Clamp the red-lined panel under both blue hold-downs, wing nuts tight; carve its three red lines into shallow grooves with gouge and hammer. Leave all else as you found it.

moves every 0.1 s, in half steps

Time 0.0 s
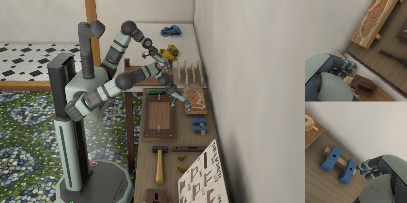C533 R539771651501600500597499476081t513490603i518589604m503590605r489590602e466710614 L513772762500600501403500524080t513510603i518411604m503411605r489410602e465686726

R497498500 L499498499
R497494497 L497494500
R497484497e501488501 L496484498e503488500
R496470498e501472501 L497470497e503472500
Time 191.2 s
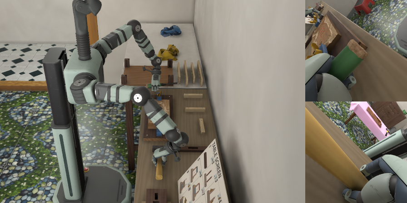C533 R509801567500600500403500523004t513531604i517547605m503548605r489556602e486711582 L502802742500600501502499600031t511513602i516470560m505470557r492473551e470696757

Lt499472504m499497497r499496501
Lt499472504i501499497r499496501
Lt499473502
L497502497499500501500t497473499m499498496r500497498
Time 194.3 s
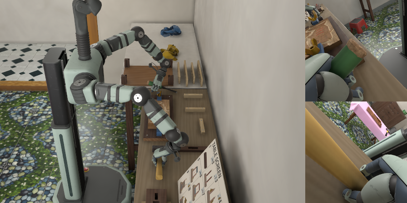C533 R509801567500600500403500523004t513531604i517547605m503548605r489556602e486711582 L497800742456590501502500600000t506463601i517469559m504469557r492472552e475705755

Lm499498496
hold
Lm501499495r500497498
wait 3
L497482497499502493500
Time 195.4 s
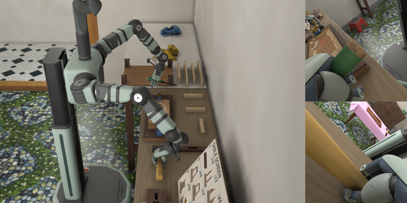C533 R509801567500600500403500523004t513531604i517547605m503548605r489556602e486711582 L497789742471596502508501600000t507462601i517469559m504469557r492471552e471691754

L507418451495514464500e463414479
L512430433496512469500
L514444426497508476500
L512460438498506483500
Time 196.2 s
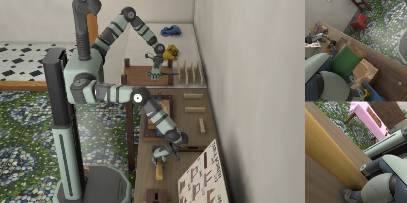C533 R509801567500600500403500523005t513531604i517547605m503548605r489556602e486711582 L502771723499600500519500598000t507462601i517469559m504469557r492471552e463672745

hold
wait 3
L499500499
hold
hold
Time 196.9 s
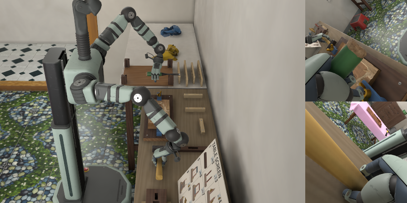C533 R509801567500600500403500523005t513531604i517547605m503548605r489556602e486711582 L502771723499600500519500598000t507462601i517469559m504469557r492471552e463672745

hold
Rt498486500i500491496m501488493r500490498
Rt498481500r501488495
Rt498478500m500489493r501488495
Rt499479500i500496498m500490492r501489494
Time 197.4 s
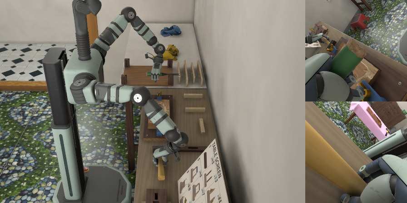C533 R509801567500600500403500523006t511520603i517539601m504537598r490545599e486711582 L502771723499600500519500598000t507462601i517469559m504469557r492471552e463672745

Rm501490491r501489493
Rt500487500m500491491r502490493
Rt499486500m499492490r502491492
Rm498492490r502493494
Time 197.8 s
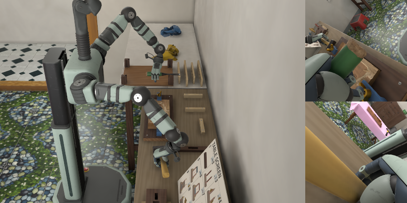C533 R509801567500600500403500523013t511506603i517537601m504526588r491533591e486711582 L502771723499600500519500598000t507462601i517469559m504469557r492471552e463672745

Rt500498501m498493490
Rt501506502m499494490r500499499
Rt500502501m501494489r500498498
Rm503496491r500498498
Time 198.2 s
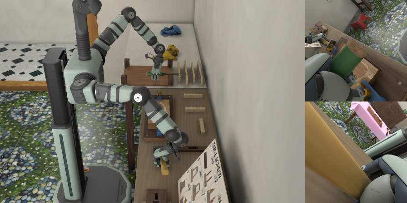C533 R509801567500600500403501523013t510503605i517537601m503520580r492529587e486711582 L502771723499600500519500598000t507462601i517469559m504469557r492471552e463672745

R496502498499500501500
R496500496486500505500m502498495r500498498
R496498493473500508500
R493494493468500510500t501500500
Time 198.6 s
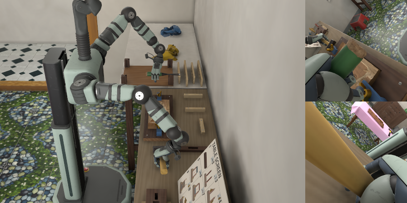C533 R509801565498599489403500523012t509503604i517537601m506519576r492527585e487711587 L502771723499600500519500598000t507462601i517469559m504469557r492471552e463672745

R493492493465500509500t501498500m501499496
R495490491467500508500m502498495
R496490493476500506500m503498494
R497494497489500502500m503498495
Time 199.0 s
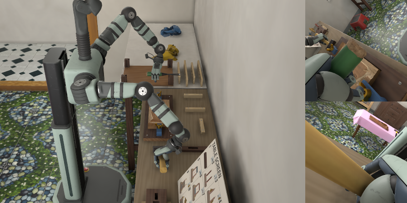C533 R508800563492594467403500523013t510502604i517537601m508517572r492526585e489712596 L502771723499600500519500598000t507462601i517469559m504469557r492471552e463672745

Rm503499495
Rm502499495
Rt500501500i500497497m496505502r500498495
Ri499495496r501493490
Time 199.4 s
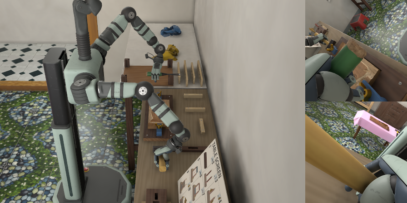C533 R509800563492594466403500523013t510502604i517535599m507519569r492525582e489712596 L502771723499600500519500598000t507462601i517469559m504469557r492471552e463672745

Ri499495496r501494490
Ri499495496r501495491
Ri500497496m499501500r501496491
R497498500i500498497m499502501r501496490
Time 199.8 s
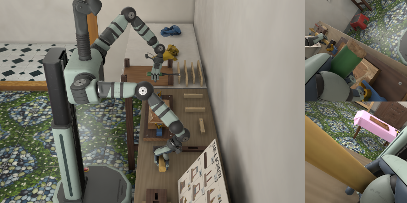C533 R508800563492594466403500523011t510502604i516530593m505521572r493518570e489712596 L502771723499600500519500598000t507462601i517469559m504469557r492471552e463672745

Ri500498497m499503501r501497491
Ri500498496m499503501r501499494
hold
Ri500498496
Ri499498496
Rt499501500i499498496
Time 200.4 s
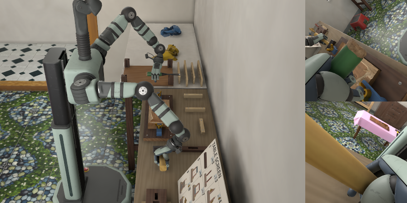C533 R508800563492594466403500523011t509502604i516526586m504525573r494517564e489712596 L502771723499600500519500598000t507462601i517469559m504469557r492471552e463672745

Rt498502500i500499496
Rt495503500i500500498m500502497r499502498
Rt495504499i500500496m500500494r499503499
Ri500499496m501499494
Rt499501499i500499496m501498491
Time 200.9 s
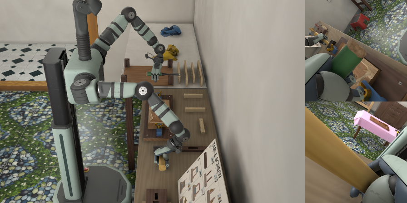C533 R508800563492594466403500523007t504506603i516525581m504525569r493520563e489712596 L502771723499600500519500598000t507462601i517469559m504469557r492471552e463672745

Rt501499500i500499496m502498491r500501500
Rt502499500i500500496m502498490
Rt502500500i500500496m501500493r499501499
hold
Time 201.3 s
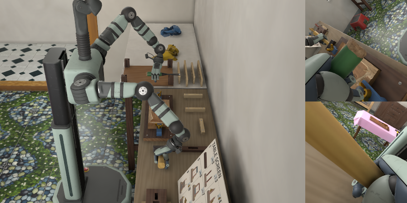C533 R508800563492594466403500523006t506505603i516525576m506523559r493521563e489712596 L502771723499600500519500598000t507462601i517469559m504469557r492471552e463672745

hold
hold
Rt498501500i500501497m498505503r500502496
Rt496502499m497505502r501502496
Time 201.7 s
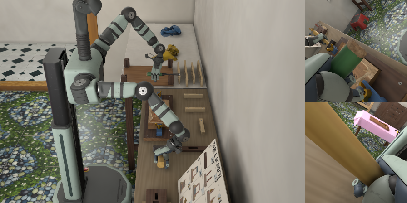C533 R508800563492594466403500523007t505506603i516525573m505526560r492523560e489712596 L502771723499600500519500598000t507462601i517469559m504469557r492471552e463672745

Rt495502499i500501496m497506502
Ri500500496m499506502
Ri500501496m500505500
Ri500501496m501502499
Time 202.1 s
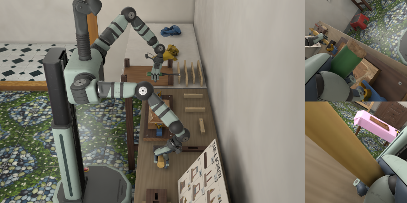C533 R508800563492594466403500523009t501508602i516526567m503533562r493524559e489712596 L502771723499600500519500598000t507462601i517469559m504469557r492471552e463672745

Rt499501500i500501497m500501499
Rt498502499i500501496m500501499r500500499
Rt498502499i500501497m500502500r500501498
Rt498502499i500501497
Ri501502497m500502499
Rm500502499
Ri500502497m501498494r499502497
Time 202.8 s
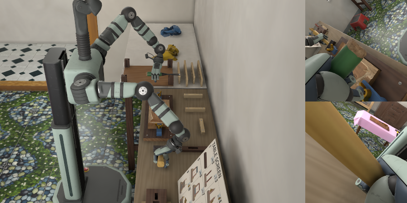C533 R508800563492594466403500523009t498510601i517529561m503535562r493525557e489712596 L502771723499600500519500598000t507462601i517469559m504469557r492471552e463672745

Ri500502497m502499493
Rm503500493
Rt500501500m503500493
Rm502500493
Ri500500499m500500493
Rm498500493
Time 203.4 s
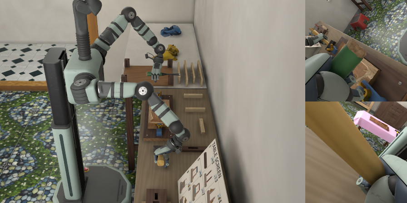C533 R508800563492594466403500523008t498511601i517530558m505533557r492526554e489712596 L502771723499600500519500598000t507462601i517469559m504469557r492471552e463672745

hold
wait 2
Rt499509501i500502498m500501495r500502497
Rt499510500m500501493
Ri501502497m500500492r500502497
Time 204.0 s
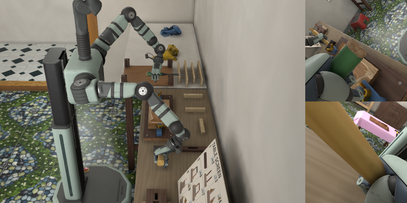C533 R508800563492594466403500523003t497517602i517532558m505533557r492527553e489712596 L502771723499600500519500598000t507462601i517469559m504469557r492471552e463672745

Ri501502497r500502497
Ri501502497
Ri500502496r500503498
Rm499500493
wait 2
R497480500
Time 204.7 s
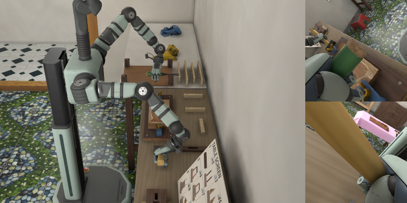C533 R508799563491594466403499523000t497520601i517533556m504533557r492528553e489712596 L502771723499600500519500598000t507462601i517469559m504469557r492471552e463672745

R499460499
R500440500
R499426501i500502498m500502497
R499416501r500502496
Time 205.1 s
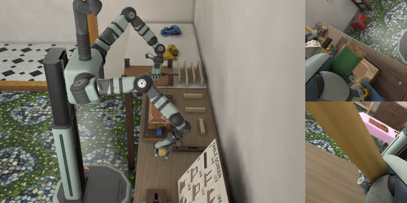C533 R509787563492593464403500523000t497520601i517533556m505533557r492528553e488704599 L502771723499600500519500598000t507462601i517469559m504469557r492471552e463672745

R496420501m501502496
R497438500i500502497m501501495r499501495
R497456500i500502496m500501493
R497476500i500501496m499500493
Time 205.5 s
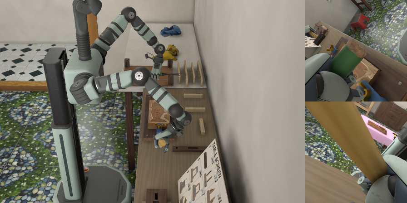C533 R509775563492593464403501523000t497520601i517534555m505532556r492527552e486695600 L502771723499600500519500598000t507462601i517469559m504469557r492471552e463672745

hold
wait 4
R496496501
hold
R496496501
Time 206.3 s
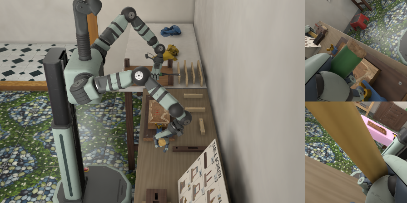C533 R509775563492593464403500523000t497520601i517533555m505532556r491527552e485694600 L502771723499600500519500598000t507462601i517469559m504469557r492471552e463672745

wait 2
R496492501 L497494500
R496480501e499482490 L497480500e503486500
R496462501e499466490 L497464500e503470500
R496448501507500499500e498456489 L497452500e501460499
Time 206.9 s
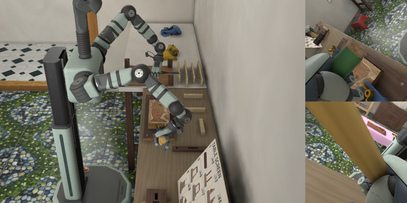C533 R509771563492593464403500523000t497520601i517533555m505532556r491527552e485690600 L503767723499600500519500598000t507462601i517469559m504469557r492471552e463668745

R494448500e496456487 L494450500e500460500
R496452498e498460489 L496452498e501462501
R497458500e501464489 L497460500e504466502
R499458501e502466490 L500462500e506466500
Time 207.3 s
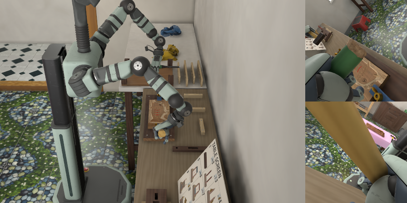C533 R508761563492593465403500523000t497520601i517533555m505532556r491527552e485681599 L502757723499600500519500598000t507462601i517469559m504469557r492471552e462659745

R497462500e502466490 L497464500e507468502
R496470501e503472492 L497472500e511472501
hold
hold
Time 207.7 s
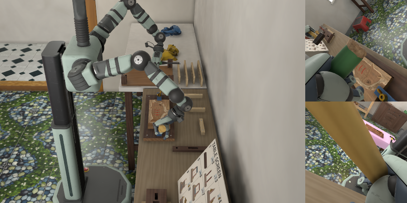C533 R509756563492593465403500523000t497520601i517533555m505532556r491527552e485674599 L502752723499600500519500598000t507462601i517469559m504469557r492471552e463653745

hold
hold
hold
B500501498
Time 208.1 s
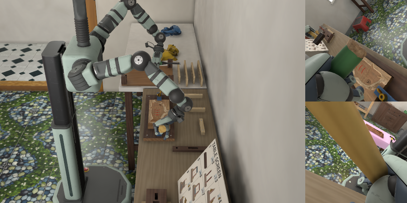C533 R509756563492593465403500523000t497520601i517533555m505532556r491527552e485675599 L503752723499600500519500598000t507462601i517469559m504469557r492471552e463653745

B498503488
B495508472
B492513456
B489517444
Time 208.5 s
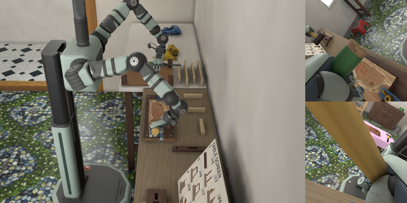C533 R500756558489593466405500531000t497520601i517533555m505532556r491527552e479675596 L506752718499600500526500596000t507462601i517469559m504469557r492471552e468653743

B488519436
B488520432
B489519435
B490517443
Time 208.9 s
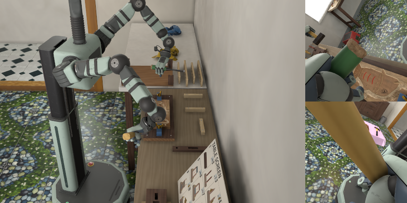C533 R473756549483593469413500549000t497520601i517533555m505532556r491527552e460675590 L510752705499600500545500589000t507462601i517469559m504469557r492471552e479653737

B492514454
B494509469
B497504487
hold
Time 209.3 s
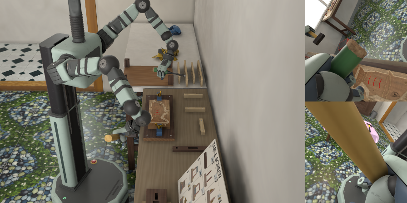C533 R459756547480593471418500557000t497520601i517533555m505532556r491527552e451675589 L512752698499600500554500584000t507462601i517469559m504469557r492471552e484653733

hold
R497496500 L497498500
R496496501504500499500
hold
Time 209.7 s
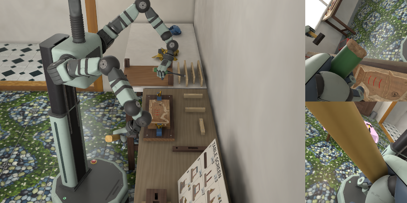C533 R460756546480593471418500557000t497520601i517533555m505532556r491527552e451675589 L512752698499600501553500585000t507462601i517469559m504469557r492471552e483653733

hold
hold
hold
R500484508501506499500 L496498498500498503500
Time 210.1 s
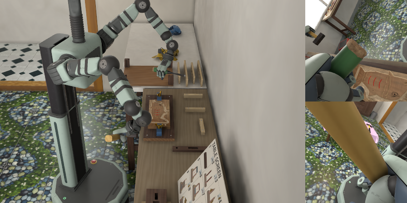C533 R460756547479593471418500557000t497520601i517533555m505532556r491527552e451675589 L512752698499600501553500585000t507462601i517469559m504469557r492471552e483653733

R503470519500514497500 L495498497501496504500
R505456530498524491500 L492498497501494504500
R506446540494532490500 L490498495501494507500
R511440552491542490500 L489498494501492510500
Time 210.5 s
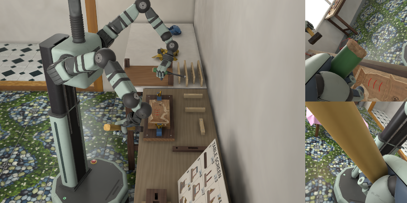C533 R462747553477592469431507572000t497520601i517533555m505532556r491527552e447666589 L511752697494600501549502587000t507462601i517469559m504469557r492471552e484653733

R518438562488550489500 L489500494501490513500
R520440568486554491500 L489500491501488513500
R520444571485558492500 L488500489501486516500
R521448572482560492500 L484500485500484518500
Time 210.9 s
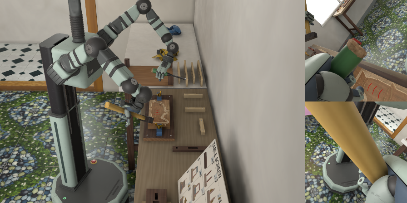C533 R466735568469589468466521592000t497520601i517533555m505532556r491527552e438653590 L508753694482598501540507591000t507462601i517469559m504469557r492471552e485656736

R523452571482560495500 L481502485500482521500
R523456571482558498500 L481502485500480521500
R523460571480560499500 L483500483499478523500
R521464569480560502500 L481500482497478524500
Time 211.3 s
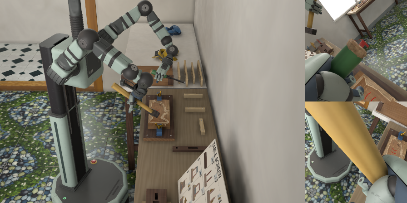C533 R471726584454584471508537593000t497520601i517533555m505532556r491527552e431645591 L504754690466594496524512596000t507462601i517469559m504469557r492471552e487660740

R521466569480560505500 L480502483496480522500
R523468568481560506500 L480502483494480524500
R523472568483558507500 L480502483494478524500
R523474568484558509500 L480502483494478524500
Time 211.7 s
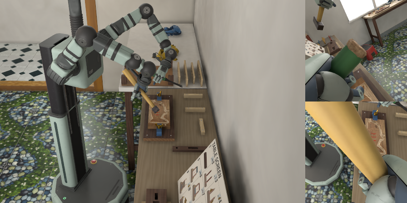C533 R476720599437576484542551575000t497520601i517533555m505532556r491527552e429643593 L500754686451586486505519598000t507462601i517469559m504469557r492471552e488667746

R522476566484560512500 L478502485492478524500
R522478564486560515500 L478502485490478522500
R520480565488560516500 L478502485490478522500
R520480565489560518500 L478502482490478522500
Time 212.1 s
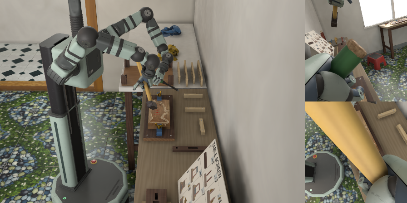C533 R480716612426567505560563550000t497520601i517533555m505532556r491527552e430644593 L496755683441576473488524596000t507462601i517469559m504469557r492471552e488674752

R519482563490558519500i501503498m500503498r501504499 L480504483489478521500
R519484563493560519500r502504500 L477502483487480522500
R518486562493560519500r502504500 L477502483486480520500
R516488563496560520500i500502497m500502496r502503498 L477502483486478520500
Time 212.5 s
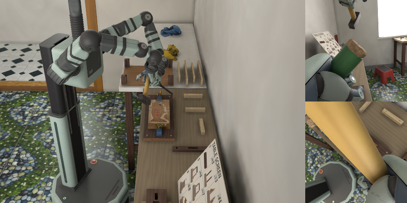C533 R485713630426554540563576515001t497520601i518534556m505533557r493530555e433647591 L491756678435561455466530589000t507462601i517469559m504469557r492471552e487683758

R516488563500558521500i500501496m499501494r501502495 L475502484488478519500
R516490563503558521500i499501495m499500493r500500493 L475500484485478519500
R515492562503560521500 L477498483483478517500
R512494564505560520500 L477498483483478517500
